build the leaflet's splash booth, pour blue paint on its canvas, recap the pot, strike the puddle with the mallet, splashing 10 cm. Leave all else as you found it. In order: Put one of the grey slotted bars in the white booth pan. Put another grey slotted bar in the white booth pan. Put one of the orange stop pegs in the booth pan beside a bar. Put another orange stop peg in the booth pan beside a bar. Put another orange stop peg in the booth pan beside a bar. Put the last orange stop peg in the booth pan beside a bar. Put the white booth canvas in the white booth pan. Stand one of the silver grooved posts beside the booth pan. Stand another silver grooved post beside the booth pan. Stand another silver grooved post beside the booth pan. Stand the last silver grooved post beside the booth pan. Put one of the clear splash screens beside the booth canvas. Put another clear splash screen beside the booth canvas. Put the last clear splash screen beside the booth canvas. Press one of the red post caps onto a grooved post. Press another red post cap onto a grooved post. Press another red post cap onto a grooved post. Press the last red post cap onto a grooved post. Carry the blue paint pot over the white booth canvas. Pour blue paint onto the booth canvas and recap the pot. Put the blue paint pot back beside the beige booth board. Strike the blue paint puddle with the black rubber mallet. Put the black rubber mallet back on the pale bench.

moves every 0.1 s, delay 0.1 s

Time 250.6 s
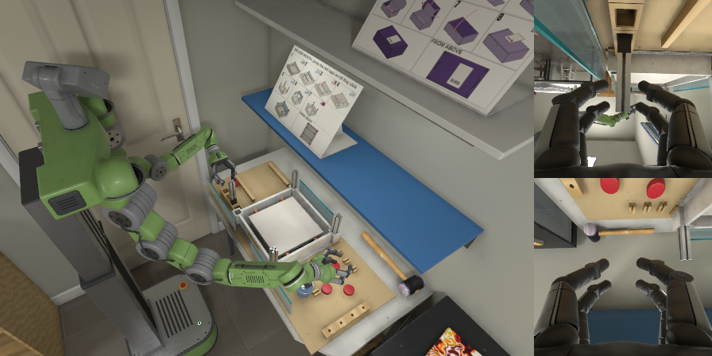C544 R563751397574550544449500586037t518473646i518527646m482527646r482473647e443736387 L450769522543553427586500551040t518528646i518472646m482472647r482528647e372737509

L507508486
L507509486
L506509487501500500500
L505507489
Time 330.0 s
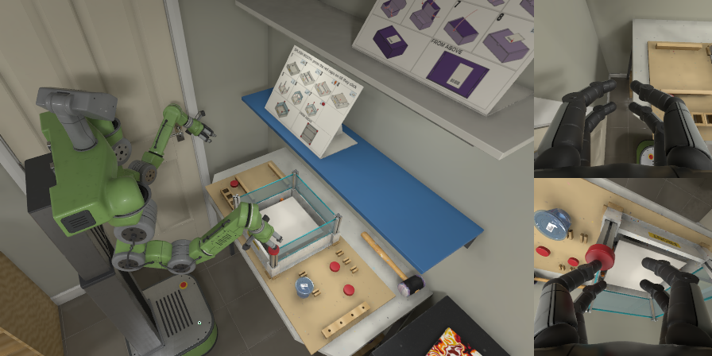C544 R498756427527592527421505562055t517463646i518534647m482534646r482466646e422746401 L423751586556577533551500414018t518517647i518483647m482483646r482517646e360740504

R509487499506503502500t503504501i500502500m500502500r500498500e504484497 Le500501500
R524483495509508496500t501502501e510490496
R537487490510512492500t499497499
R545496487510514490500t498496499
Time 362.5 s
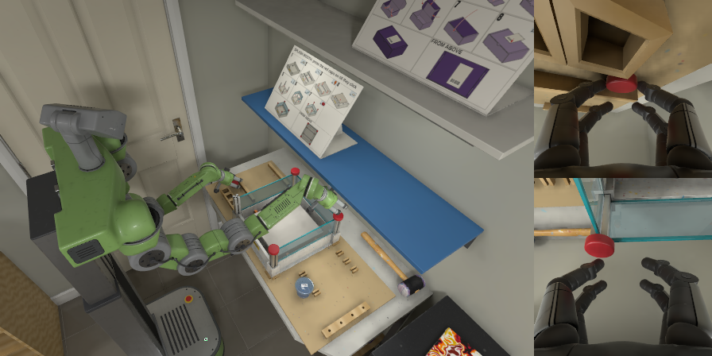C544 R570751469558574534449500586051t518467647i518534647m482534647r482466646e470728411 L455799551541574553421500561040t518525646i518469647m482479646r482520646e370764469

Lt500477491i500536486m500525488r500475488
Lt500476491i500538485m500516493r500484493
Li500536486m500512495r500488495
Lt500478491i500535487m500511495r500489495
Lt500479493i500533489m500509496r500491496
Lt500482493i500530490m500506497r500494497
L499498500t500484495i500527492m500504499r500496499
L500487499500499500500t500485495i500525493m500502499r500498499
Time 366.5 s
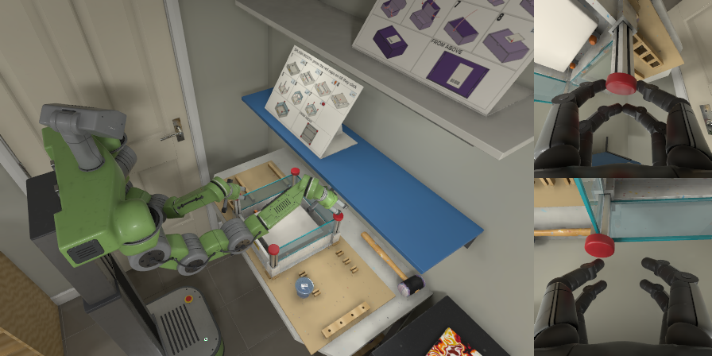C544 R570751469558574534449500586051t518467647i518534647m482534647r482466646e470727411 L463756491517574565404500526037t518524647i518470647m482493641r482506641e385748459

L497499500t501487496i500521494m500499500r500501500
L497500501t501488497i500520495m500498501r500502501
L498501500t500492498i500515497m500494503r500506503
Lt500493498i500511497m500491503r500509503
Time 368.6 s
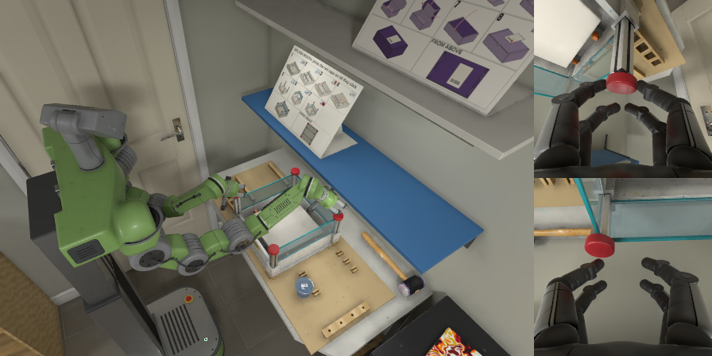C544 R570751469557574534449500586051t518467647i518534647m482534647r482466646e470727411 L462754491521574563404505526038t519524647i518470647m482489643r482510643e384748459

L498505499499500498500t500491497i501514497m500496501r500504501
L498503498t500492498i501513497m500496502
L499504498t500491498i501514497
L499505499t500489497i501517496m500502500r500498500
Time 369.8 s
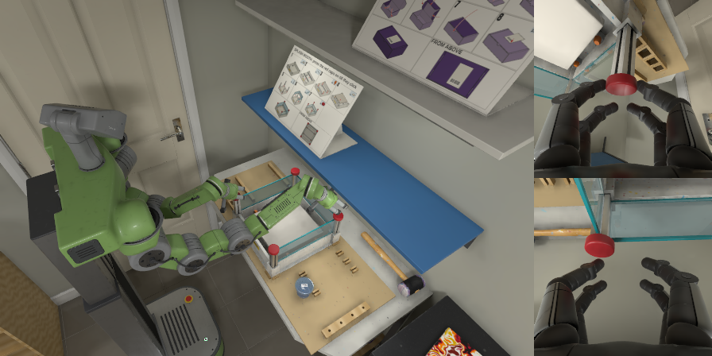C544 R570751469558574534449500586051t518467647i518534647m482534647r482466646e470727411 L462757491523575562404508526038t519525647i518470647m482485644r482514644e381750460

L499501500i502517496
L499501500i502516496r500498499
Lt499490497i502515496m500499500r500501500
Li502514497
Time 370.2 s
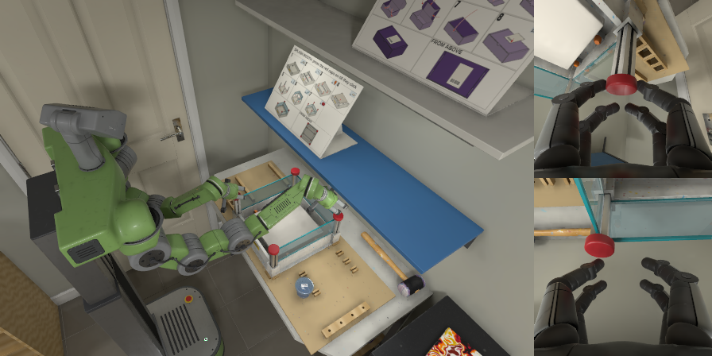C544 R570751469557574534449500586051t518467647i518534647m482534647r482466646e470727411 L462757491523575562404508526038t519525647i518471647m482488643r482511643e381750460

Lt500491497i502513497r500502501
Lt500493498i502510498
Lt500498499i501504499r500499500
Lt500501500i500499500r500499499
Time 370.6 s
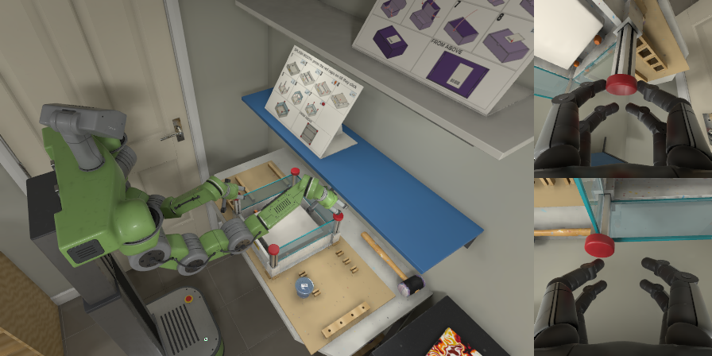C544 R570751469558574534449500586051t518467647i518534647m482534647r482466646e470727411 L462758491523575562404508526038t518525647i518471647m482487644r482512644e381750460

Lt500501500i500499500m500499500r500501499
Lt500501500i500498500m500498500r500502500
Lt500502500i500498500m500497500r500503500
Lt500505500i500494500m500492501r500509501
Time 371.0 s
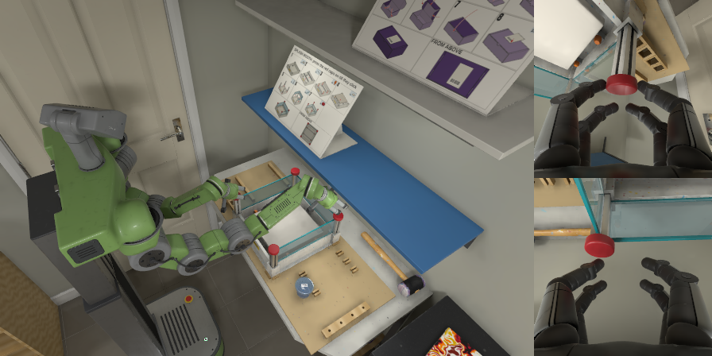C544 R570751469558574534449500586051t518467647i518534647m482534647r482466646e470727411 L462758491523575562404508526042t518527647i518469647m482486644r482512643e381750460

Lt500508499i500491499m500484502r500517502
Lt500506500i500494500m500484503r500517503
Lt500503500i500499500m500488502r500513503
L499498499i500503500r500507501
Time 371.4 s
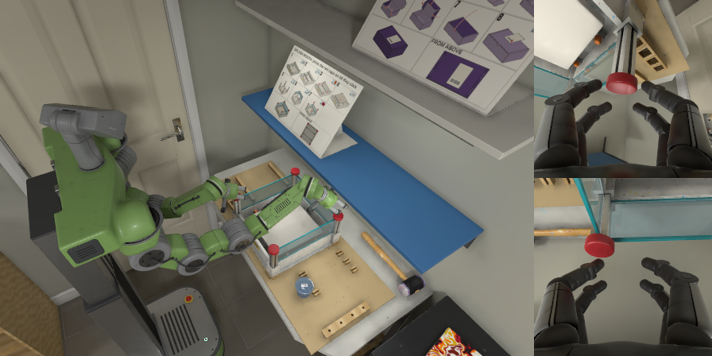C544 R570751469557574534449500586051t518467647i518534647m482534647r482466646e470727411 L462758491523575562404508526056t518534647i518462647m482473646r482526645e381750460

L499490499i500504500m500497500
L502483499r500502500
L512486497i500502500
L522494495e524495497
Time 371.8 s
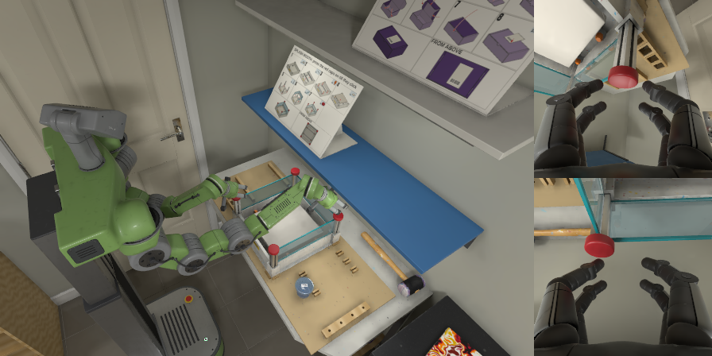C544 R570751469558574534449500586051t518467647i518534647m482534647r482466646e470727411 L463754491523575562404508526054t518535647i518465647m482467646r482533646e383748459

Re501500501 L521503495e520500497
L513508497t500499500
L505514498
L501518500
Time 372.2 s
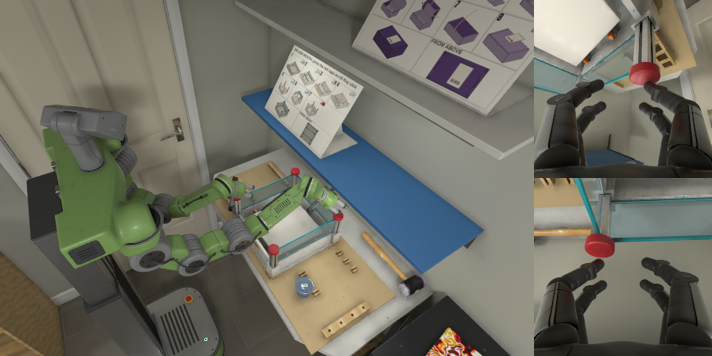C544 R570751469558574534449500586051t518467647i518534647m482534647r482466646e470728411 L471753489522575563404507526056t517538647i518465647m482466646r482534646e391746458

L500518500t502494500
Lt504494500
Lt505494500
Lt506494500
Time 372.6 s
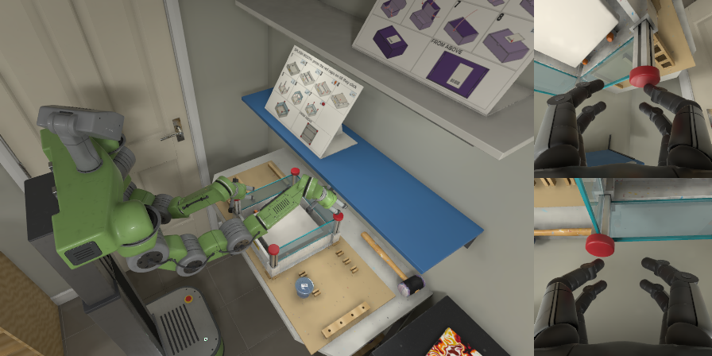C544 R569750469558574534449500586051t518467647i518534647m482534647r482466646e470727411 L470754489522574564404506526055t515537646i518465647m482466646r482534646e391747458

R499500499t500497500i500502500m500503500r500497500 Lt506493500
R494497491500501501500t500491500i500508500m500508500r500492500 Lt506493500
R488495480500503501500t500487500i500513500m500513500r500487500 L502516501t506492500
R482494467500505502500 Lt506492500
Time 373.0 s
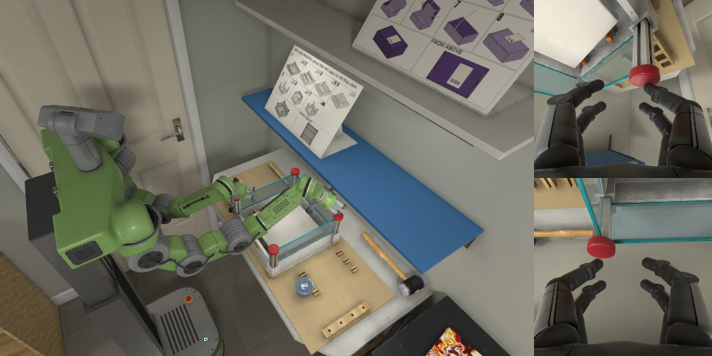C544 R568750467557575534450500586057t518463647i518536647m482536647r482464647e469728410 L470754489521574564404505526055t516536646i518465647m482466646r482534646e392746458

R478496458500507504500
R479500454500509506500 Lt506491501
R482505453500511508500
R483510454501513510500 Lt506491501
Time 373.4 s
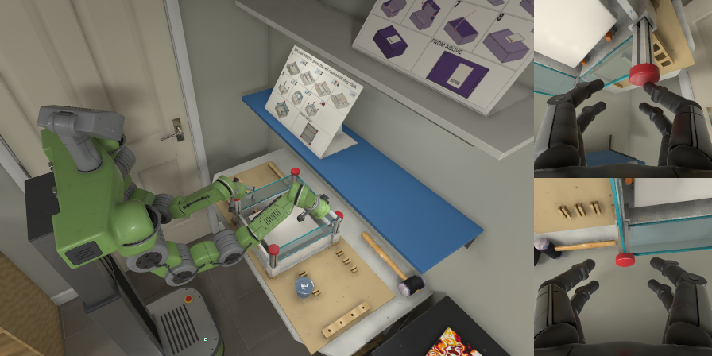C544 R559748450557577529459497591077t518453647i518547647m482546647r482454647e462735402 L470754489521574564404504526054t517536646i518465647m482466646r482534646e392746458

R484515455501514512500 Lt507491500
R484521456500515515500
R484525459500515517500 Lt507491500
R484529462499516518500
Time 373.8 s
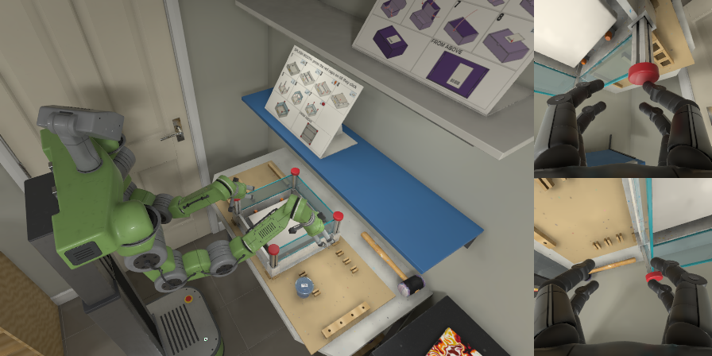C544 R551754430549585519479490597078t518453647i518547647m482547647r482453646e458738395 L470754489521574564404504526053t518535647i518465647m482466646r482534646e392746458

R484531463499518519500 Lt506490499
R483533464498519519500
R483533465497519519500
R483532466497520520500
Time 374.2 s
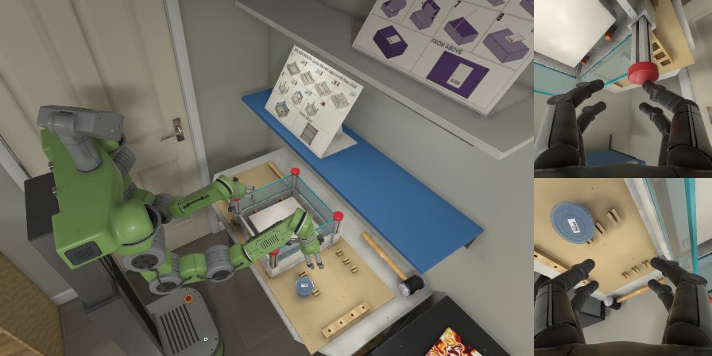C544 R543767414529595509507489599078t518453647i518547647m482547647r482453646e457737390 L470754489521574564404504527053t518534647i518465647m482466646r482534646e392746458

R484531466498520519500
R487525472498516515500
R490518479499511511500
R495509489499506506500
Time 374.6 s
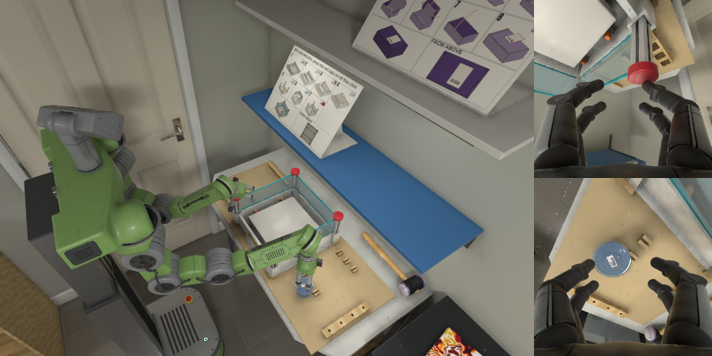C544 R535780400505600501535497594078t518453647i518547647m482547647r482453646e458734386 L470754489521574564404504527053t519534647i518465647m482466646r482534646e392746458

R499504497 L503516498
L503506499
L505495498499500495500t505494500i500498500m500497500r500503500
L510488493505505492500t504501500i500492500m500491500r500509500
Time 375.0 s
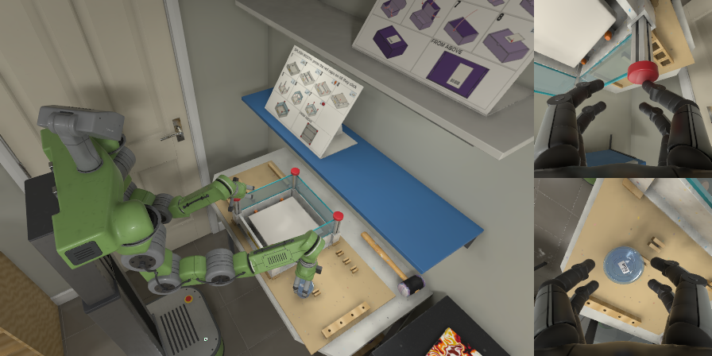C544 R533782397500600500540500592078t518453647i518547647m482547647r482453646e459734385 L470753489521574563404504527052t520533647i518465647m482466646r482534646e392746458

L515485487512510489500t501513500i500487500m500486500r500514500
L521491478518515488500t496517500
L527500472522517488500t495513500
L530509468524516488500t496507500
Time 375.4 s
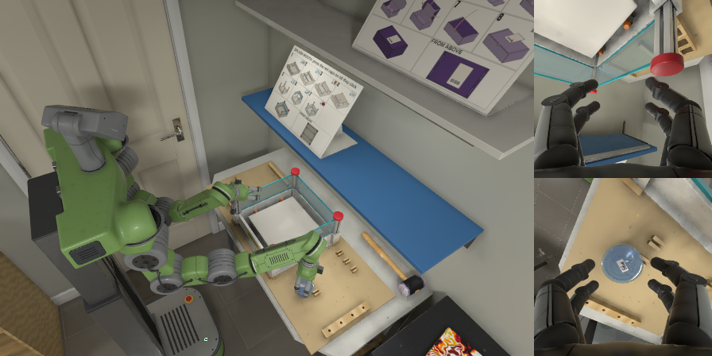C544 R534782397500600500540500592078t518453647i518547647m482547647r482453646e458734384 L478749484538561569409510541070t523541647i518455647m482455647r482545647e390750455

Re504507501 L531517466524515488500t498503500e492510496
L531523465523514488500
L528526466521513488500
L521523471517512490500
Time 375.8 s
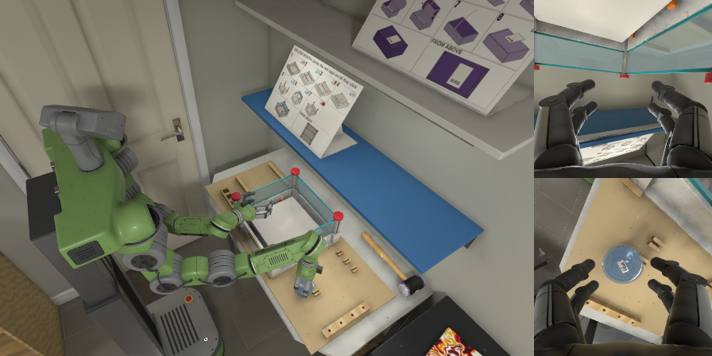C544 R533782397500600500540500592078t518453647i518547647m482547647r482453646e459735385 L493754470560528575421506561079t519548647i518453647m482452646r482548647e386756452

L515518477513509493500
L507511487507506496500
hold
Le500505500
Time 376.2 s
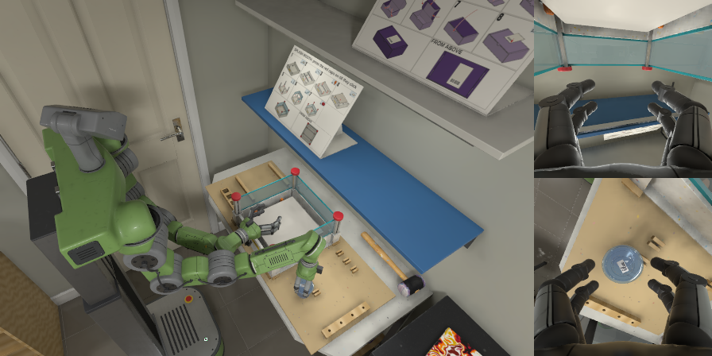C544 R534782397500600500540500592078t518453647i518547647m482547647r482453646e459735385 L500760460571508570430501571079t519548647i518453647m482452646r482548647e386759450

hold
hold
hold
hold
L498500502
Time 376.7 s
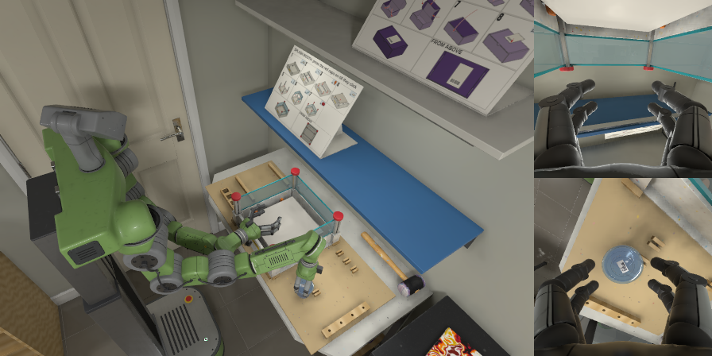C544 R533782397500600500540500592078t518453647i518547647m482547647r482453646e459735385 L500761460572507569430501572079t519548647i518453647m482452646r482548647e386760450

hold
hold
hold
R499507501
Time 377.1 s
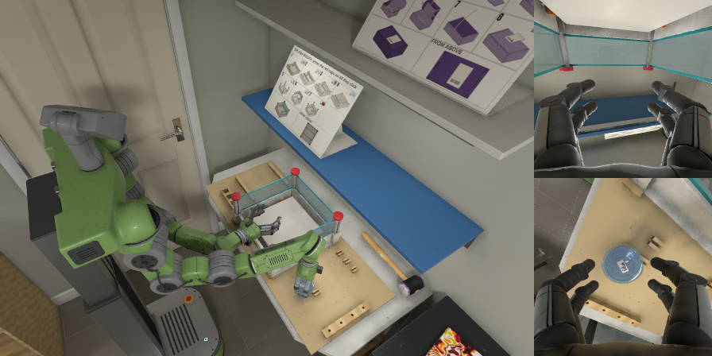C544 R533782397500600500540500592078t518453647i518547647m482547647r482453646e459735385 L500761461572507569430501572079t519548647i518453647m482452646r482548647e386760450

R499515501
R499517501
R499515501500500500500
R499509501
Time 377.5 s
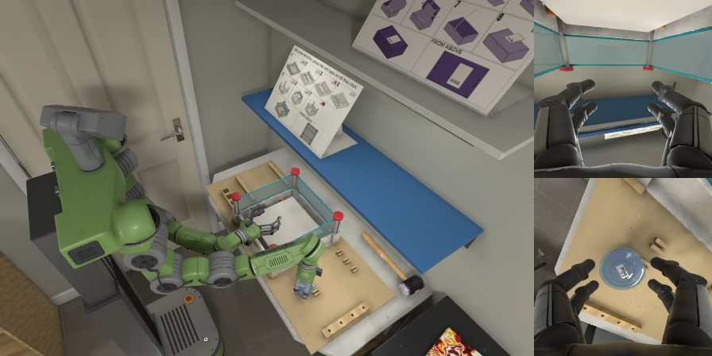C544 R534787397500600500540500592078t518453647i518547647m482547647r482453646e459738385 L500761460572508569430501572079t519548647i518453647m482452646r482548647e386760450

hold
R498499500
hold
Rt500503500i500497500m500497500r500503500
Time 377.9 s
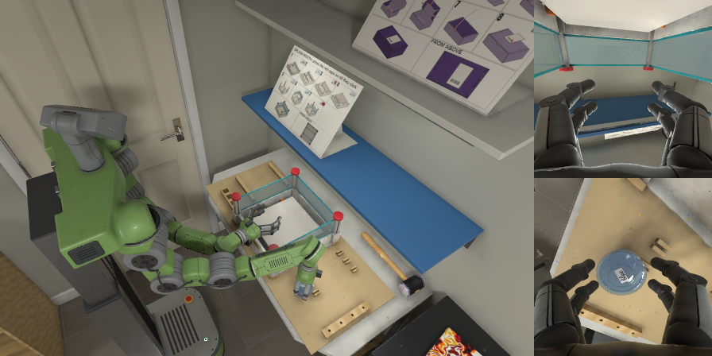C544 R534790397500600500540500592078t518453647i518547647m482547647r482453646e458739385 L500761460572507569430501572079t519548647i518453647m482452646r482548647e386760450

Rt500509500i500492500m500492500r500509500
Rt500512500i500488500m500488500r500512500
Rt500512500i500488500m500488500r500512500
Rt500504500i500497500m500488500r500503500
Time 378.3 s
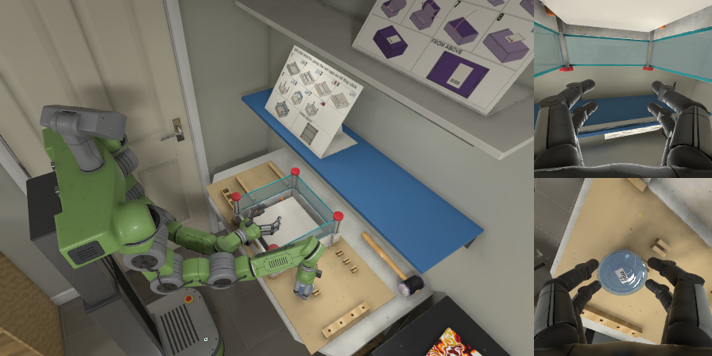C544 R534790397500600500540500592064t518461647i518541647m482540647r482460647e458739385 L500761460572507569430501572079t519548647i518453647m482452646r482548647e386760450

Rt500513497i500479496m500480496r500520496
Rt500528491i500459486m500460486r500541486
Rt500540484i500445474m500447474r500555474
Ri500446475m500448475r500554475
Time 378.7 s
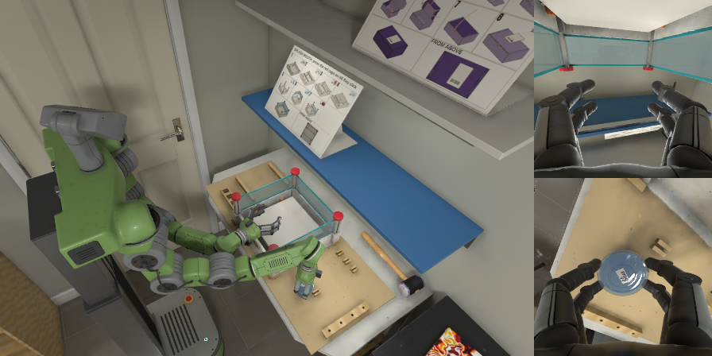C544 R534790397500600500540500592058t519464646i518538646m482536646r482463646e458739385 L500761461572507569430501572079t519548647i518453647m482452646r482548647e386760450

hold
Rt499537486r500552476
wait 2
R499486500
R499472501
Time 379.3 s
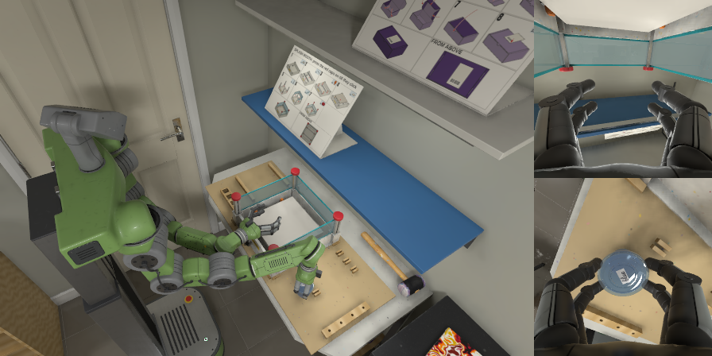C544 R534790397500600500540500592057t520465646i518538646m482536646r482464646e458739385 L500761460572507569430501572079t519548647i518453647m482452646r482548647e386760450

R499460504500501499500
R498453509500502499500
R499450514500502499500
R499450520500503498500
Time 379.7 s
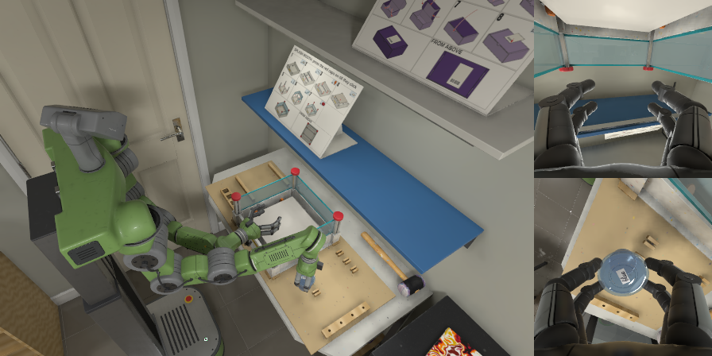C544 R534775399501600501541499591057t520465646i518538646m482536646r482464646e459731385 L500761460572507569430501572079t519548647i518453647m482452646r482548647e386760450

R499454527500504498500
R498458534500505498500
R497463539500506498500
R496467543500507498500
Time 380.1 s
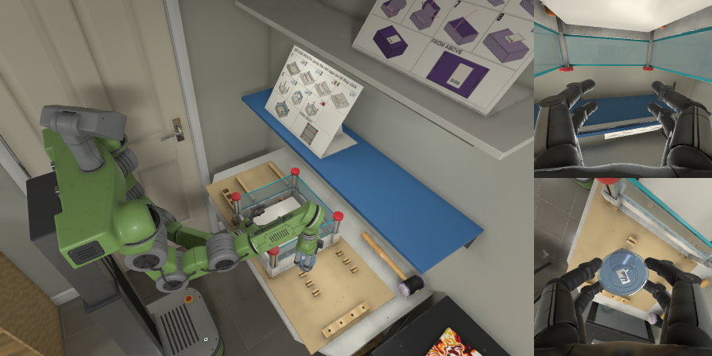C544 R534756410504600500546498589057t520465646i518538646m482536646r482464646e460718390 L500761460572507569430501572079t519548647i518453647m482452646r482548647e386760450

R494471545500508498500
R492473546500509499500
R489477547500510500500e504479525
R487481548501510501500i501447476m501448475r501552476e505485526
